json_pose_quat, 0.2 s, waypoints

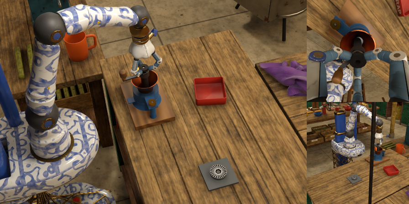R 450 129 990, 1 0 -100, 23 -97 0, 29, tips 0 -23 131, 19 11 132, -20 10 131. Base. Camera 179 -1192 2295, 15 66 -74, 96 -27 -5
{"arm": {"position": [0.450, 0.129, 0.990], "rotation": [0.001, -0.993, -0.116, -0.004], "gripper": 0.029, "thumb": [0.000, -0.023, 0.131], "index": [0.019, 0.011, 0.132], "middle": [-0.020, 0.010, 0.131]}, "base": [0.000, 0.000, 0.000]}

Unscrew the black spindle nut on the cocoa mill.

{"arm": {"position": [0.450, 0.129, 0.991], "rotation": [0.000, -0.928, -0.373, -0.006], "gripper": 0.014, "thumb": [0.000, -0.017, 0.128], "index": [0.009, 0.004, 0.125], "middle": [-0.010, 0.006, 0.125]}, "base": [0.000, 0.000, 0.001]}
